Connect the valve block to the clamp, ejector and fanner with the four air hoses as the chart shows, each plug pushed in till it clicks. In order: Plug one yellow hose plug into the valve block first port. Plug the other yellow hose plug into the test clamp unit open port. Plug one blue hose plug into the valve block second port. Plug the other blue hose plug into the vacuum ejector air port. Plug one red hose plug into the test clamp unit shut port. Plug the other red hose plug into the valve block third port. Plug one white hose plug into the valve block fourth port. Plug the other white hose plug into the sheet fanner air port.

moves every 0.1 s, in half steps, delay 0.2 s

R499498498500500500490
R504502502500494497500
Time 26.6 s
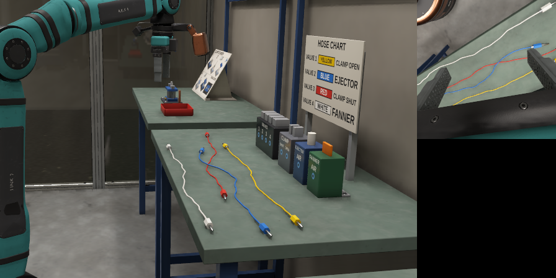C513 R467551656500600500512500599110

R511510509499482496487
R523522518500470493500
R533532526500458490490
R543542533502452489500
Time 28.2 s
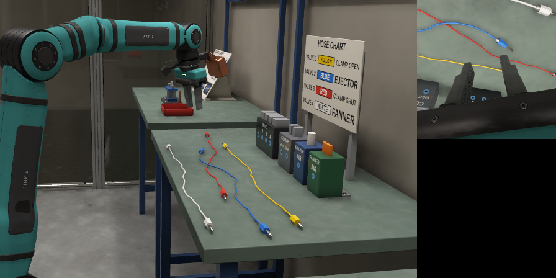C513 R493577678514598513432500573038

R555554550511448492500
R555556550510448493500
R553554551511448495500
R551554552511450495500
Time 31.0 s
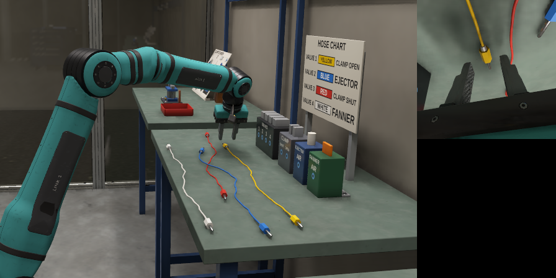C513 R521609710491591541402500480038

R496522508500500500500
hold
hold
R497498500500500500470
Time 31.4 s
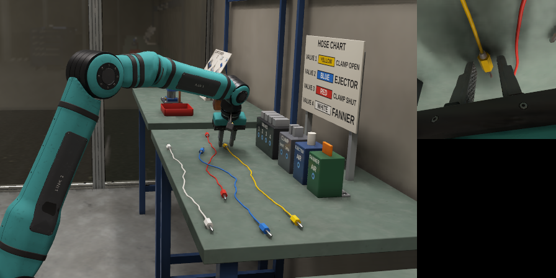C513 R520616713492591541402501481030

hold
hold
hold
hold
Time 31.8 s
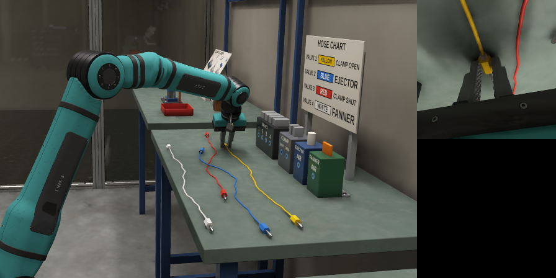C513 R520616713492591541402500480016

hold
R499492498500510500500
R500484497500522500500
R502476499502534499500
R502470499502544499500
R502466499502548499500
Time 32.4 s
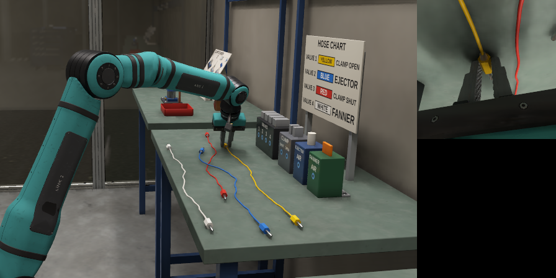C513 R520615713494591541401500487016

R503464498502550499500
R502460499500550500500
R502456499502550499500
R500450500500550500500
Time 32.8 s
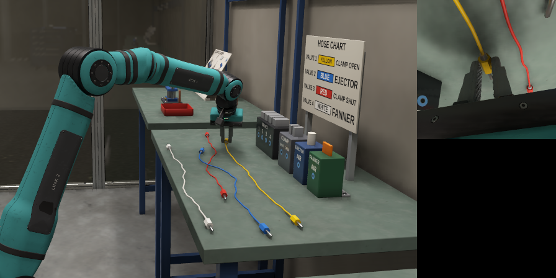C513 R521610713507591542401500516016

R502448499502550499500
R500446500500550500500
R501446502500550497500
R505454507499550498500
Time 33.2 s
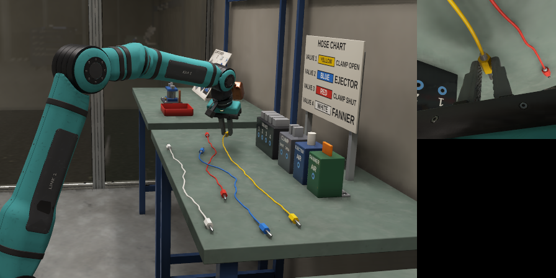C513 R521603713518590539409500542016

R514468510499550498500
R522490511500550500500
R530510511502550499500
R530522508502550499500
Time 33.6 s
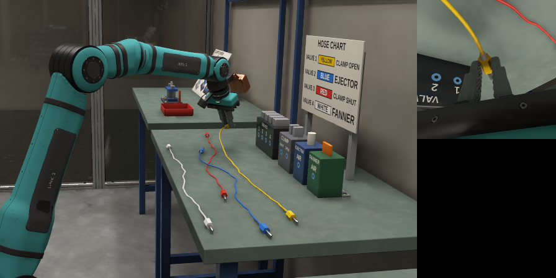C513 R523597715526591533422500562016

R532526504500550497500
R528524502499550498500
R526522499499550498500
R523520498500550500500
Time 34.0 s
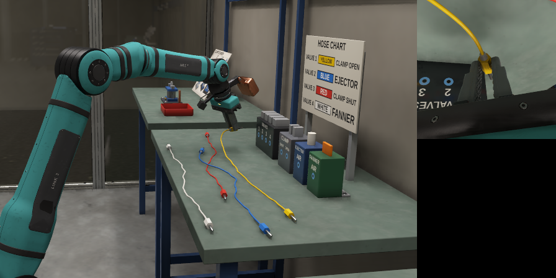C513 R528601716535590525442500581016

R520516498500550500500
R516512498500546500500
R513512498499540498500
R508506497499526498500
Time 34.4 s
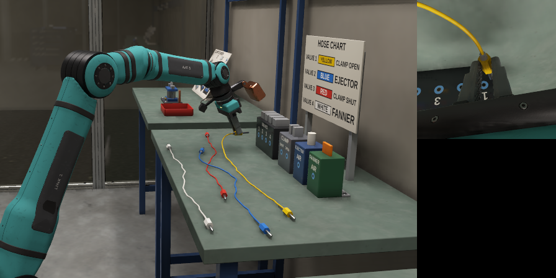C513 R532604716540590515466500594016

hold
hold
R499498498
hold
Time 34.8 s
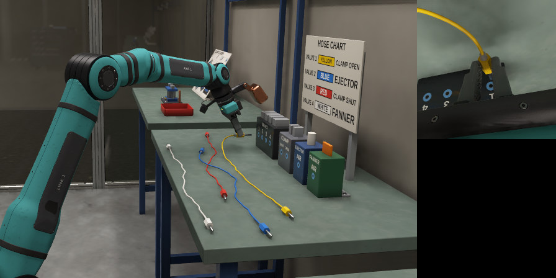C513 R533606716542590509479500598016

hold
R509494496500502500500
R518492495501502502500
R528494495
R533496499501502502500
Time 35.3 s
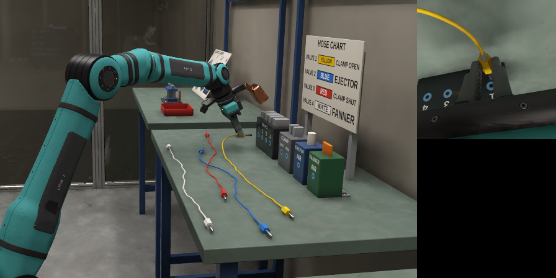C513 R535606716542590508480500598016

R535496505
R536494506
R539496507
R541496506
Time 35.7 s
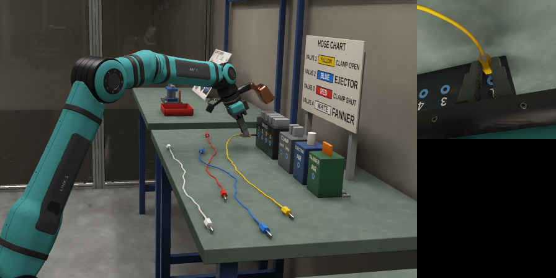C513 R539606716541591508481500598016

R541496506
R538496505
hold
R520498503
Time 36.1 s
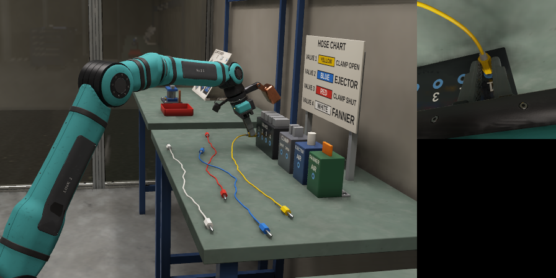C513 R545606717540591508481500598016

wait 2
R503498500
R497496500
hold
R496496498
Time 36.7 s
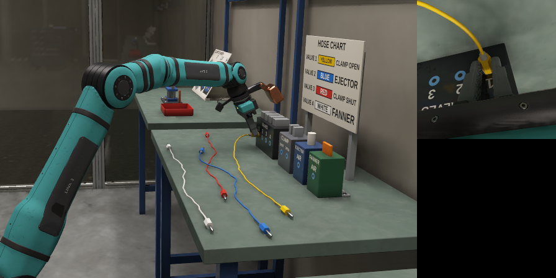C513 R547606718540591508481500598016

hold
hold
hold
R499496498499500498516
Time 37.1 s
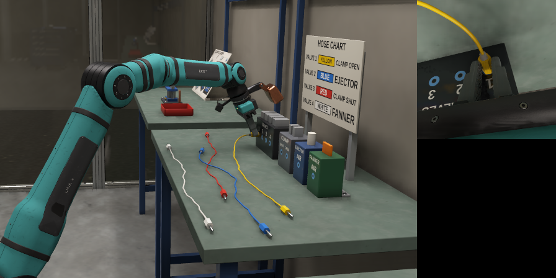C513 R547606718541591508481499598016

hold
R497496500
hold
R492484496
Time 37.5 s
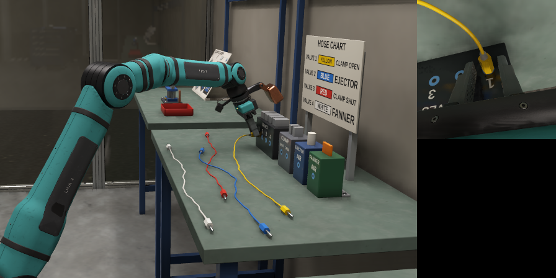C513 R547606718541591508481500598032

R485464489
R476444466502504499500
R472434432502514499503
R475440398500524500500
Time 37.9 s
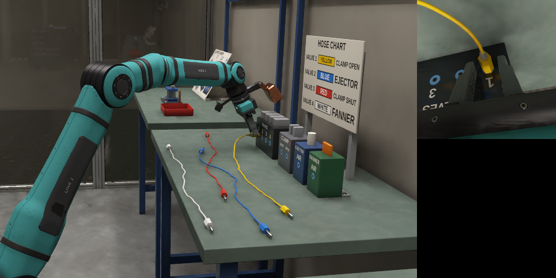C513 R546603717541591508481500598032

R481452372500532500500
R488470357500538500500
R493482351500540500500
R496488349500540500500
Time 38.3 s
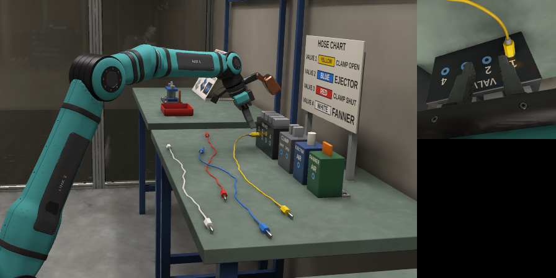C513 R543595702542591503493499600035

R498494347498540501500
R501498345498542501503
R502502347498542501500
R504504346498542501500
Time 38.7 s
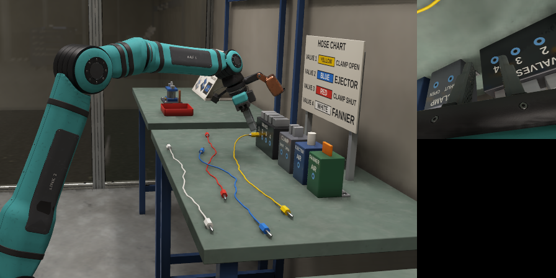C513 R542593682542591496512499599035

R505506347497542500500
R505508347497542500500
R505508347499540498500
R507510346500540500500
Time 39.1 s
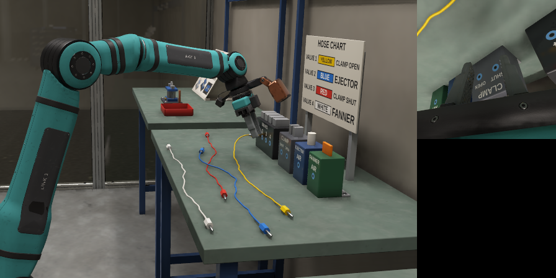C513 R544594655539591485537499593038

R507512346500540500500
R508514348498542501500
R507514351497542500500
R507514351497542500500
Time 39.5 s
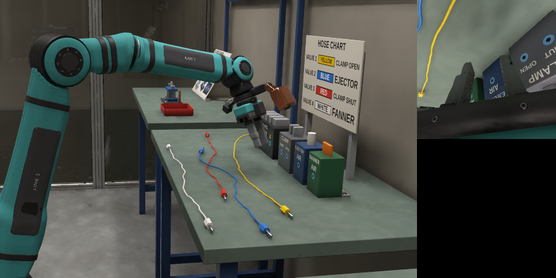C513 R545596634536591478554499584038

R506514349497542500500
R508514348500542500500
R509518349500542500500
R509518349500540500500
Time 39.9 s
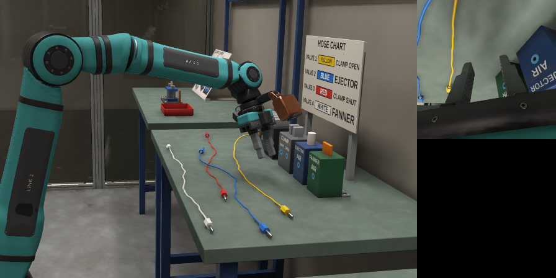C513 R547599611530591470571499570038

R507518351498540501500
R507520353498540501500
R506520356498542501500
R506520369498540501500
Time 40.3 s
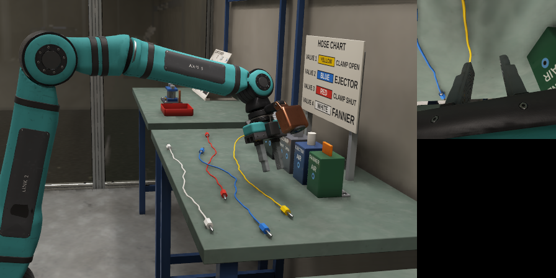C513 R548602588523591465585499553038

R504516387497536500500
R501512418499528498500
R500506451
hold
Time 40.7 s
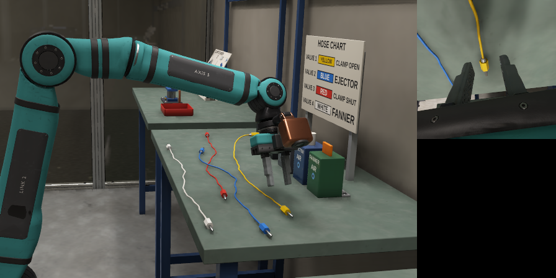C513 R550605567514591461594500533038

hold
hold
hold
R501510484498500501500
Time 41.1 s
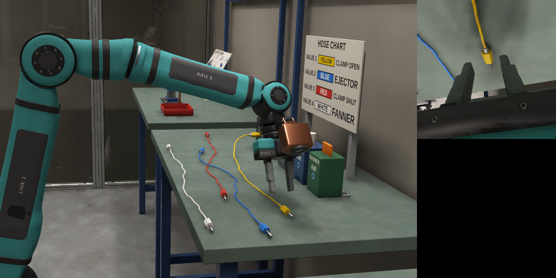C513 R550607561512591460597499526038

R506524471
R508538463500502503500
R509544464501502502492
R506542471
R503536480500500500500
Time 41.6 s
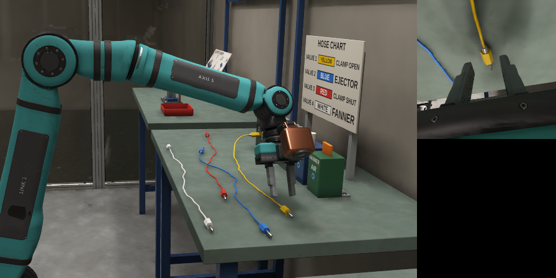C513 R551610558511591459597500526038

R501524487
hold
hold
R497498500500500500470
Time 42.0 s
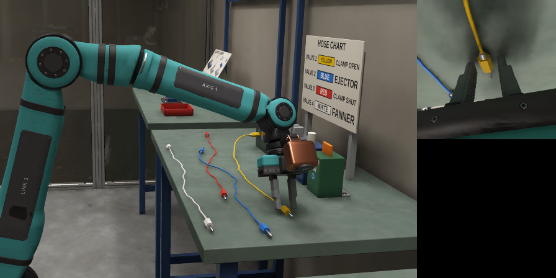C513 R552616554510591459597501525030

R497498500
hold
hold
hold
